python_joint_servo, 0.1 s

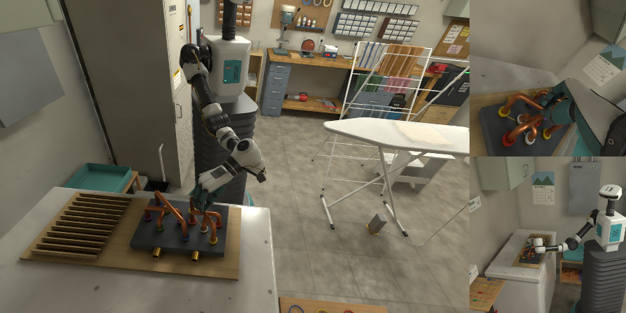R joints 45 -10 54 -66 -86 78, 619 -284 144, 10 -37 -92, 24 -89 38, 3, tips 16 40 125, 24 57 125, 7 58 126, -10 40 66, -21 39 59. Torso joints 390. Base. Camera 1054 -396 695, -72 33 -61, 36 93 8
arm.servo_j([0.780, -0.173, 0.951, -1.144, -1.508, 1.361])
arm.gripper.move(0.003)
arm.move_thumb(0.016, 0.040, 0.125)
arm.move_index(0.024, 0.057, 0.125)
arm.move_middle(0.007, 0.058, 0.126)
arm.move_ring(-0.010, 0.040, 0.066)
arm.move_little(-0.021, 0.039, 0.059)
torso.move(0.390)
base.move(0.000, 0.000, 0.000)

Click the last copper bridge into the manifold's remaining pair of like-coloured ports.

arm.servo_j([0.771, -0.170, 0.930, -1.137, -1.496, 1.381])
arm.gripper.move(0.000)
arm.move_thumb(0.015, 0.045, 0.122)
arm.move_index(0.023, 0.053, 0.124)
arm.move_middle(0.006, 0.052, 0.124)
arm.move_ring(-0.010, 0.040, 0.064)
arm.move_little(-0.022, 0.039, 0.059)
